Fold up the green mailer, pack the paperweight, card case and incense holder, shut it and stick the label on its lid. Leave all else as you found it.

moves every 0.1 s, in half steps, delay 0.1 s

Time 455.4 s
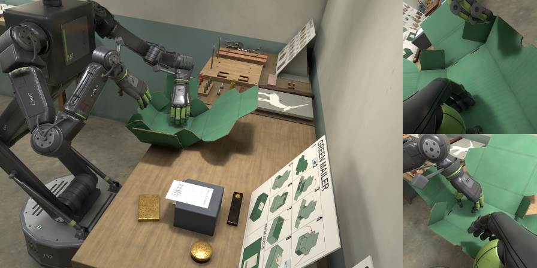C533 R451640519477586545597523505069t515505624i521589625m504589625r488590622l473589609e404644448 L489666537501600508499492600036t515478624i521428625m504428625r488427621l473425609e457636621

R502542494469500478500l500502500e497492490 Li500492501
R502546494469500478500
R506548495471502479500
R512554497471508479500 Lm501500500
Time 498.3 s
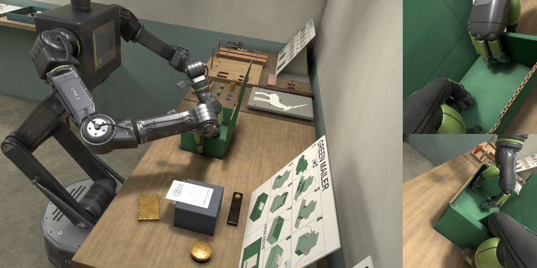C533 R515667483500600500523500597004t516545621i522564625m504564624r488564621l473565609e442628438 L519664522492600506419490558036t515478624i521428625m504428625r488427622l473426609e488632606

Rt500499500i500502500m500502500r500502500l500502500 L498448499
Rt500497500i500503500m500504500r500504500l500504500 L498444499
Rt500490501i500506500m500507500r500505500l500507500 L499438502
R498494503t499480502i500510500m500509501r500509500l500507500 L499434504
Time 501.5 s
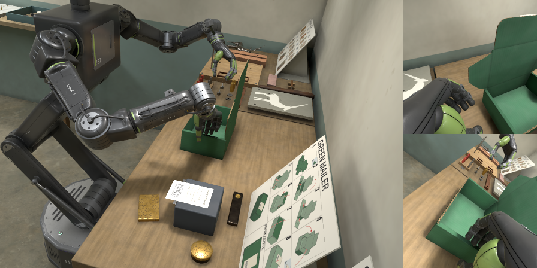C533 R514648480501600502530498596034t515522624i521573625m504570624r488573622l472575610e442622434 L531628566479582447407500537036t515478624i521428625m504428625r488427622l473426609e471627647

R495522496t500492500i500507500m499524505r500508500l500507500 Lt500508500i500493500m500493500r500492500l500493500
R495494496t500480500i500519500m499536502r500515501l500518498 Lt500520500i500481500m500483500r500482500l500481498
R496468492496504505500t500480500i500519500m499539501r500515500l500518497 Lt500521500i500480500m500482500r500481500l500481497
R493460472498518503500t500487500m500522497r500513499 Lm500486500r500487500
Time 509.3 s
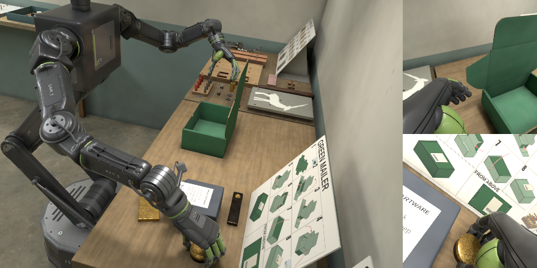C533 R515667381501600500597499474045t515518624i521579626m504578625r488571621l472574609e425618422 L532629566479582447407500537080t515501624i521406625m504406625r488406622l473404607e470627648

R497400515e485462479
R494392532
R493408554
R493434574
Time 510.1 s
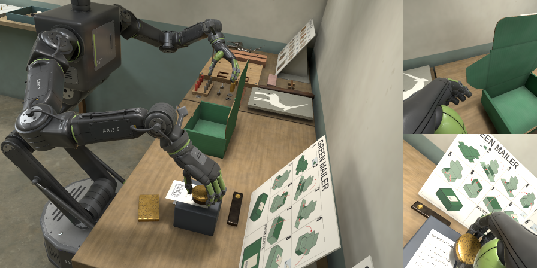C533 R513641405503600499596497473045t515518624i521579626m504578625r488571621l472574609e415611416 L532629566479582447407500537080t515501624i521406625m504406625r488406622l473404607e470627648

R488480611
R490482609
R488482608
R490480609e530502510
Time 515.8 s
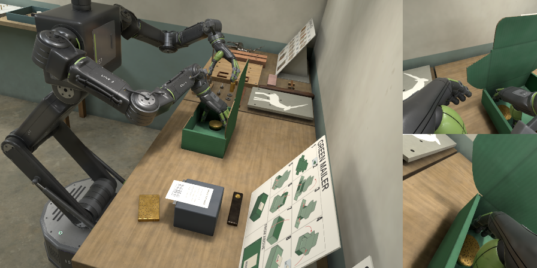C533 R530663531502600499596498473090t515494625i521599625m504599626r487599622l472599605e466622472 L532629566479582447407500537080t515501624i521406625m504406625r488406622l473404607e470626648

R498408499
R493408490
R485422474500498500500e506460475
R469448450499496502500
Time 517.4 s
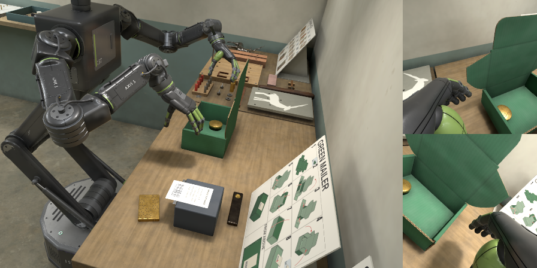C533 R495640472500600500599500489090t515494625i521599625m504599625r487599622l472599605e422609418 L532629566479582447407500537080t515501624i521406625m504406625r488406622l473404607e470627648

R451494412500494500500
R462496410500490500500
R478500405500484500500
R487502399501482498500
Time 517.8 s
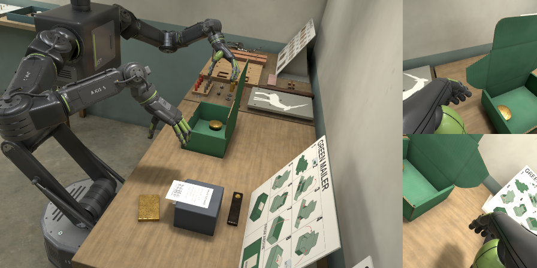C533 R487639452500600500600500498090t515494625i521599625m504599625r487599622l472599605e398601412 L531629566479582447407500537080t515501624i521406625m504406625r488406622l473404607e470627648

R490502399501482498500
R487506403500484497500
R480512406500486497500
R465522415498490499500
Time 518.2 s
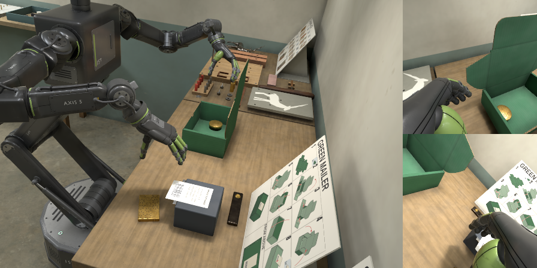C533 R484641430501600500599499510090t515494625i521599625m504599625r487599622l472599605e385595412 L532629566479582447407500537080t515501624i521406625m504406625r488406622l473404607e470627647

R452538427
R458534452
R479514482
hold
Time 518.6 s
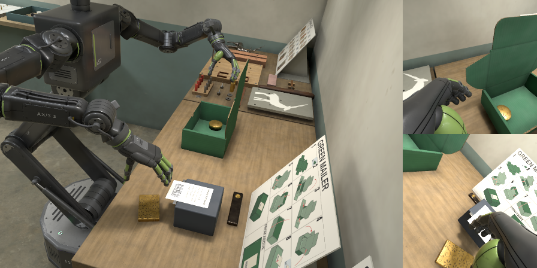C533 R476647419502600500599498512090t515494625i521599625m504599625r487599622l472599605e378590413 L531629566479582447407500537080t515501624i521406625m504406625r488406622l473404607e470627647

hold
R499498502
hold
R493500500501500498500t500498500i500503500m500503500r500503500l500503499
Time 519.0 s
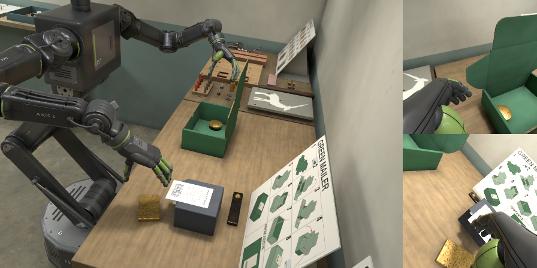C533 R476648419501600500599499512090t515494625i521599625m504599625r487599622l472599605e377589413 L532629566479582447407500537080t515501624i521406625m504406625r488406622l473404607e470627647

R474512498502504494500
R461526496503506490500
R468540496500504490500
R486548499500502493500
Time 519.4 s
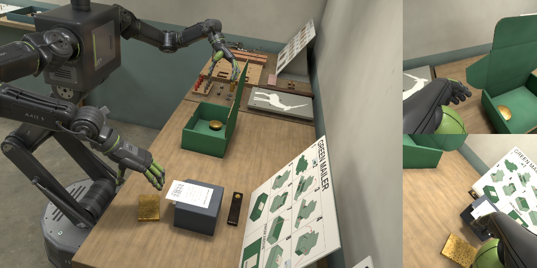C533 R471652418506600501599493509094t514492624i521602625m504602626r487602622l473600605e372585414 L531629566479582447407500537080t515501624i521406625m504406625r488406622l473404607e470627647

R503548502
R513542502
R516534502
R515528503
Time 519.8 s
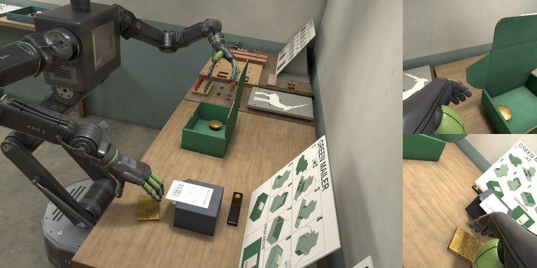C533 R472662418508600501599491509095t515492624i521602625m504602626r487602622l473600605e374587414 L532629566479582447407500537080t515501624i521406625m504406625r488406622l473404607e470627647

R510524503499500504500
R503520502498500509500
R502514501498500509500
R500510503500500507500
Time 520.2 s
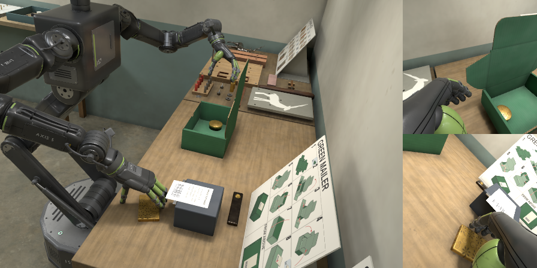C533 R474668419504600501599496509095t515492624i521602625m504602626r487602622l473600605e378591413 L532629566479582447407500537080t515501624i521406625m504406625r488406622l473404607e470627647

R499504502
hold
Rt501500500
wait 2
R499500502
R499502502
hold
Rt501500500
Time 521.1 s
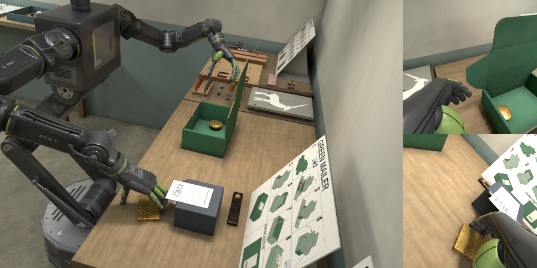C533 R474669419502600501600498509095t515492624i521602625m504602625r487602622l473600605e380593412 L531629566479582447407500537080t515501624i521406625m504406625r488406622l473404607e470627647

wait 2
Rt501506501i500495500m500495500r500496500l500495502
hold
Rt500506500i500495500m500495500r500496500l500495502
Rt500505500i500495500m500494500r500496500l499494502
Rt500506500i500495500r500496500l499494501
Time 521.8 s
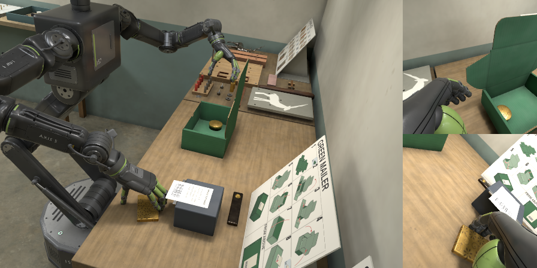C533 R474669419502600501600498509089t515494624i521597625m504599625r487598622l474591608e380593412 L531629566479582447407500537080t515501624i521406625m504406625r488406622l473404607e470627647

Rt500507501i500495500m500494501r500496500l499497500
Rt500508501i500495500m500494501r500496500l499501499
Ri500495500m500495500r500496500l499503498
Ri500495500m500495500r500495500l499503498
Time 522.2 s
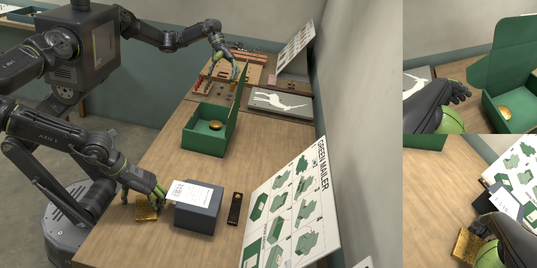C533 R474669419502600501600498509078t515498624i521590625m504593626r488593622l473582611e380593412 L531629566479582447407500537080t515501624i521406625m504406625r488406622l473404607e470627647

Rt500506500i500495500m500495500r500495500l499504498
Ri500495500m500495500r500495500l499508498
Rt500506500i500495500m500495500r500495500
Rt500507500i500495500m500495500r500495500
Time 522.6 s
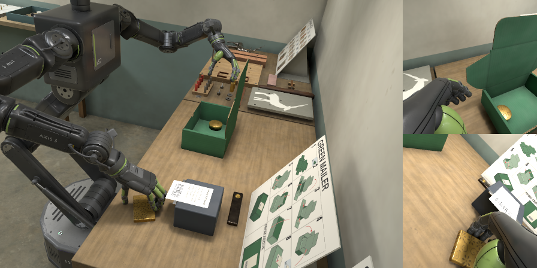C533 R474669419502600501600498509070t515500624i521584625m504588625r488587622l473587610e380593412 L531629566479582447407500537080t515501624i521406625m504406625r488406622l473404607e470627647

Rt500508500i500495500m500495500r500495500
Ri500495500m500495500r500495500
Rt500508501i500495500m500495500r500495500
Rt500508501i500495500m500495500r500495500
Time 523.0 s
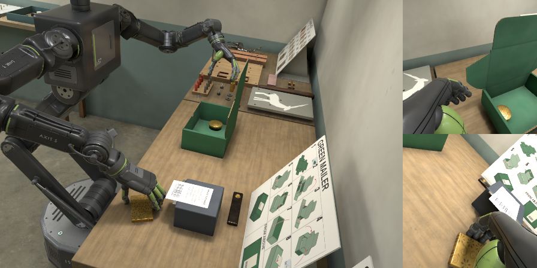C533 R474669419502600501600498509062t515504624i521578625m504584625r488582622l472590609e380593412 L531629566479582447407500537080t515501624i521406625m504406625r488406622l473404607e470627647

Ri500495500m500495500r500495500
Rt501501500i500499500m500495500r500500499
Rm500495500r500501500
Ri500501500m500495500
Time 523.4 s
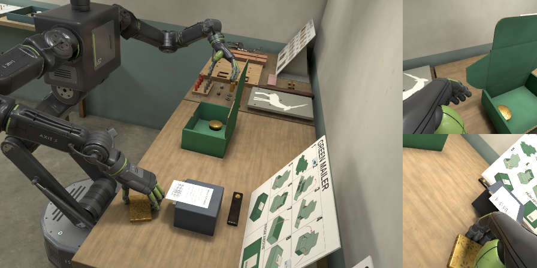C533 R474669419501600501600499509057t515504624i521575626m504577625r487578621l472590609e380593412 L531629566479582447407500537080t515501624i521406625m504406625r488406622l473404607e470627647

Rm500495500
Rt501510501i500496500m500499500r500499500
Rt501521499i500490498m500497499r500498499
Rt502530497i499486497m500495498r500496499l500499500
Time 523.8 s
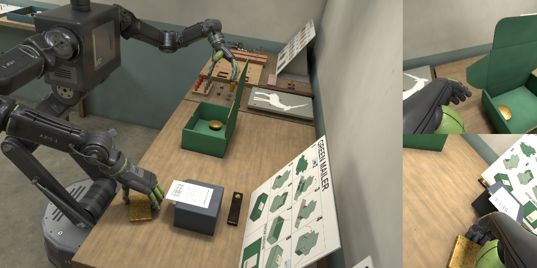C533 R474669419502600501600498509056t515504624i521574626m504576625r487579622l472590609e380593412 L531629566479582447407500537080t515501624i521406625m504406625r488406622l473404607e470627647

Rt502530497m500494498
Rt502530496i499486497m500492498l500499500
Ri500486497r500497500l500498501
hold
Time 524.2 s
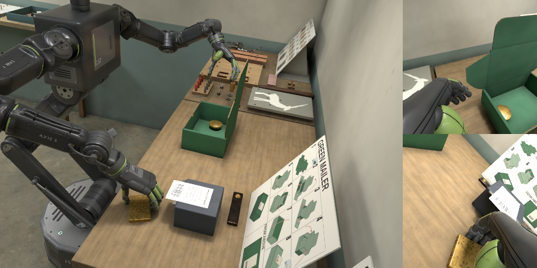C533 R474669419501600501600499509053t515506624i521573625m504575625r487577621l473589609e380593412 L531629566479582447407500537080t515501624i521406625m504406625r488406622l473404607e470627647

Rl500499500
Rl500501500
R499492502500500500500
R496464502498500499500
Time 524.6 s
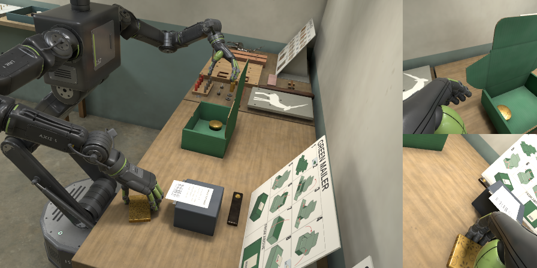C533 R474669419501600501600499509053t515506624i521573625m504575625r487577621l473586610e380593412 L531629566479582447407500537080t515501624i521406625m504406625r488406622l473404607e470627647

R495432506
R496412522
R504406538
R516416549500504500500
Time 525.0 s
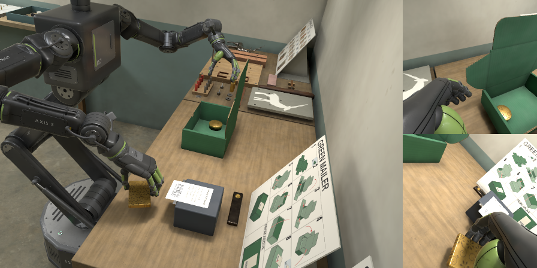C533 R474652423502600500600498509053t516506624i521573625m504575625r487577622l473588610e376588413 L531629566479582447407500537080t515501624i521406625m504406625r488406622l473404607e470627647

R526432559500510500500t500529496
R542454571502518501500
R554468579499524502500
R557472581499526502500
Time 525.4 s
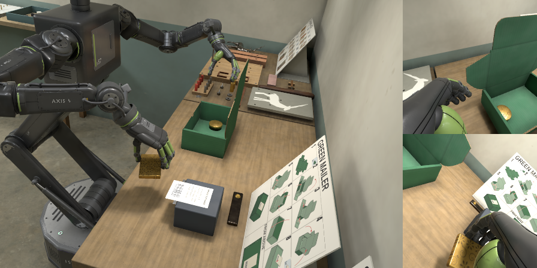C533 R481642435501600500600499499053t515506624i521573625m504575625r487577622l473588610e381592412 L531629566479582447407500537080t515501624i521406625m504406625r488406622l473404607e470627647

R557472581500528500500
R556472583498528499500e627548516
R555474585498524499500
R551482587500514500500
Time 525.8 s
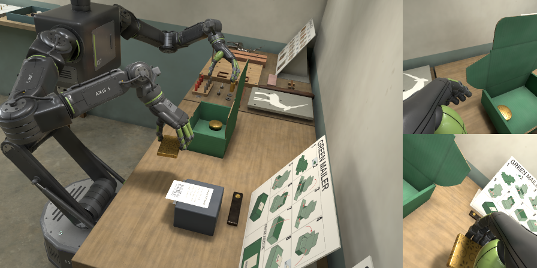C533 R496636456502600500597498476053t515506624i521573625m504575625r487577622l473588610e413607415 L532629566479582447407500537080t515501624i521406625m504406625r488406622l473404607e470627647

R549492588500506500500t499529496r501496499
R548494590
R545496590
R545496590
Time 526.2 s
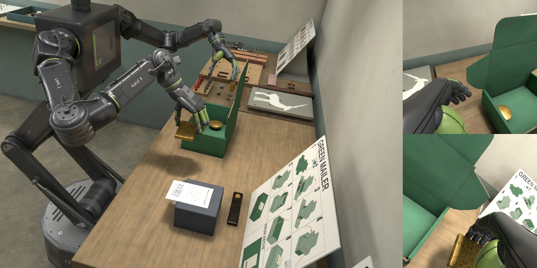C533 R507635475501600500596499473053t515506624i521573625m504575625r488577621l473588610e436612426 L532629566479582447407500537080t515501624i521406625m504406625r488406622l473404607e470627648

R547496589
R547496589500500500500 L497498500
R547496589e572494575
R545496590e566488578
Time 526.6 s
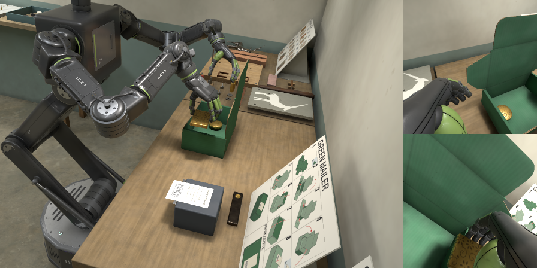C533 R517634493501600500596499473053t514506624i521573625m504575625r488577621l473588610e450613437 L532629566479582447407500537080t515501624i521406625m504406625r488406622l473404607e470627648

R543500586e556490576
R534518572
R521538553
R507562528
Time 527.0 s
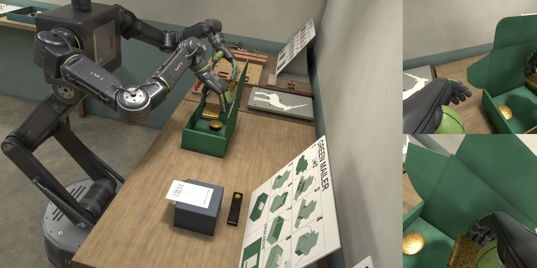C533 R526639512501600499596499473053t514506624i521573625m504575625r488577621l473588610e463613456 L532629567479582447407500537080t515501624i521406625m504406625r488406622l473404607e470627648

R501576508
R498582499
R497580498
R496572499e487530501
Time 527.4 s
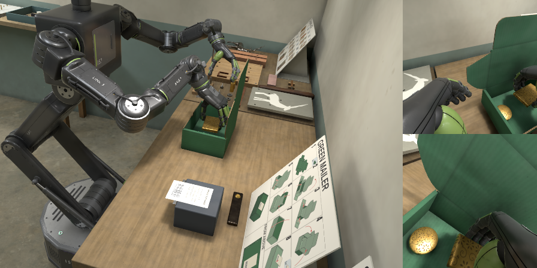C533 R527655513501600499596499474053t514506624i521573625m504575625r488577621l473588610e461620456 L532629566479582447407500537080t515501624i521406625m504406625r488406622l473404607e470627648

R497562500e489524502
R498546499e490520503
R498530499e495512504
R497514498
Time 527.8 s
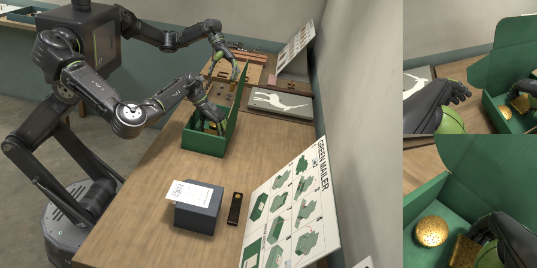C533 R527668513501600499596498474053t514506624i521573625m504575625r488577621l473588610e458627457 L532629566479582447407500537080t515501624i521406625m504406625r488406622l473404607e470626648

hold
hold
R498498499500500500500m501492498r500497500
hold
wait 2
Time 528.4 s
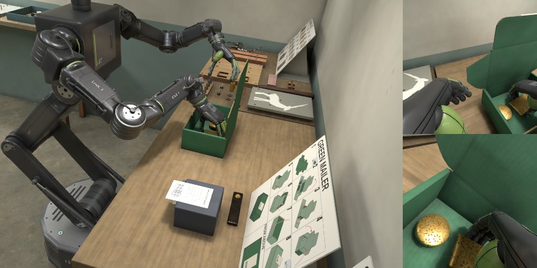C533 R527668513502600499596498474053t514506624i521573625m504575625r488578622l473588610e458627457 L532629566479582447407500537080t515501624i521406625m504406625r488406622l473404607e470626648

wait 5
Rt500519499i500490498m500495499r500498500
Rt500504500i500498500m500499500r500499500l500501500
Rt500498500i500502500m500501500r500502500
Rt500497500i500504500m500504500r500504500l500503499
Rt500495500i500509500m500509500r500509500l500506498
Rt501486499i500525499m500519500r500517500l500512495
Rt501491500i500520500m500520500r500515500l500509496
Rt500499500i500510499m500520498l500504498
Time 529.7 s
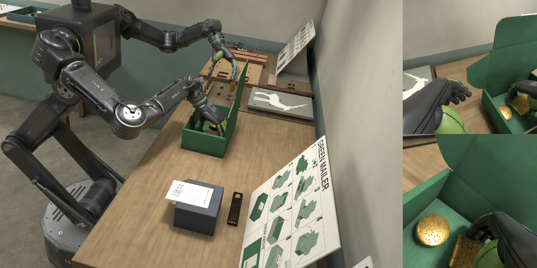C533 R527668513502600499596498474082t515494624i521593626m504590625r488592622l473598606e458627457 L532629566479582447407500537080t515501624i521406625m504406625r488406622l473404607e470626648

Rm500514498l500498501
Rt500504500
Rt500503500i500499500m500501500
Rt500507501i499496501m500494501
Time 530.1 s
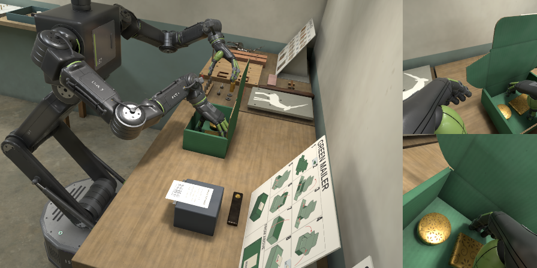C533 R527668513502600499596498474088t515497624i521596625m504604624r488597622l473598606e457627457 L532629566479582447407500537080t515501624i521406625m504406625r488406622l473404607e470626648

Rt500508501m500493501
Rt500498500i500501500
R497490498t500495500
R497466498
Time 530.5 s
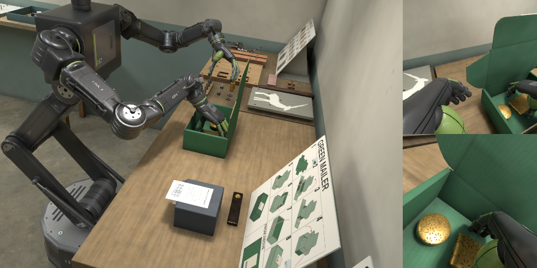C533 R527668513502600499596498474079t515502625i521593626m504598625r488597622l473597606e458627457 L532629566479582447407500537080t515501624i521406625m504406625r488406622l473404607e470626648

R497438498
R496414499499500502500
R496404495t500501500
R491414481e511456485
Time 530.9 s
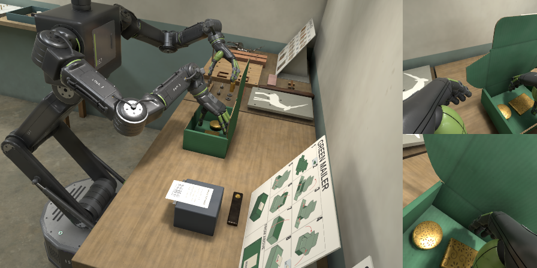C533 R527653513501600499596498473085t515496625i521596625m504597625r488597622l473597606e461619456 L532629566479582447407500537080t515501624i521406625m504406625r488406622l473404607e470626648

R485436459
R478462429
R470484409502500501500
R469492400502498501500
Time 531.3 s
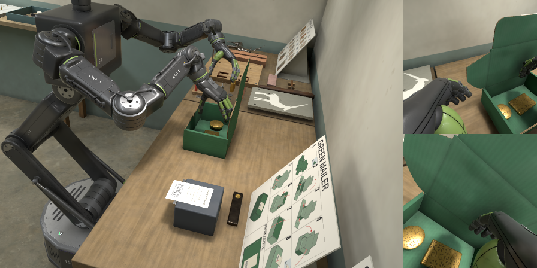C533 R524642504501600499596498473084t515497625i521596625m504597625r488597622l473597606e458615449 L532629567479582446407500537080t515501624i521406625m504406625r488406622l473404607e470627648

R468492402e439492428
R468492402e435484430
R468492402e432488438
R468492402500500503500e428488442
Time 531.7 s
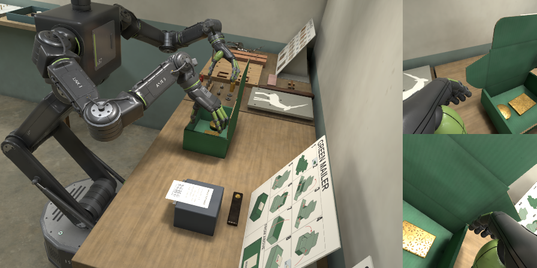C533 R516640480501600500597499474084t515497625i521596625m504597625r488597622l473597606e440613429 L532629566479582447407500537080t515501624i521406625m504406625r488406622l473404607e470627648

R468492402
R469492403500498500500
R483494405
R520496415
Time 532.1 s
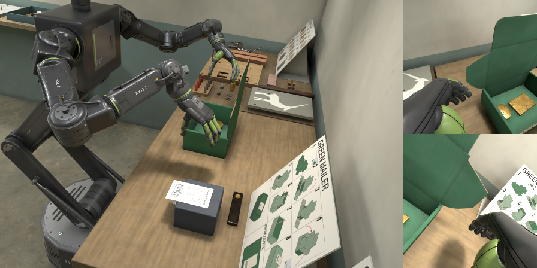C533 R510639461500600500597500475084t515497625i521596625m504597625r488597622l473597606e428611421 L532629566479582447407500537080t515501624i521406625m504406625r488406622l473404607e470626648

R557500425
R572504432498498499500
R575504431
R572508432500498497500
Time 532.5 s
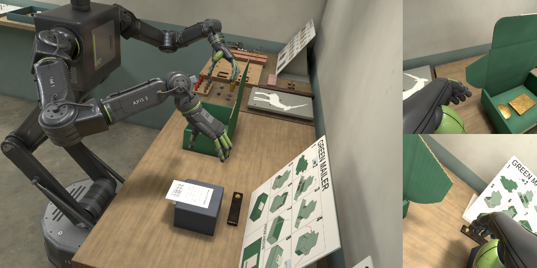C533 R522640441500600500597500476084t515497625i521596625m504597625r488597622l473597606e430610421 L532629566479582447407500537080t515501624i521406625m504406625r488406622l473404607e470627648

R568516434
R565532436498500496500
R555538446
R530524472
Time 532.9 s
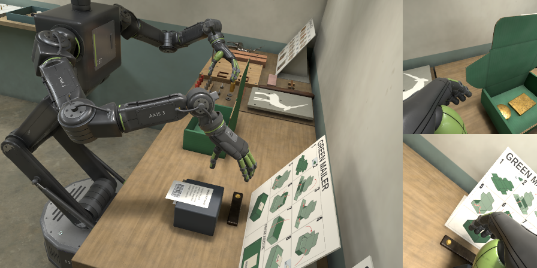C533 R535644428500600500597500477084t515497625i521596625m504597625r488597622l473597606e437610426 L531629566479582447407500537080t515501624i521406625m504406625r488406622l473404607e470626648

hold
hold
hold
hold
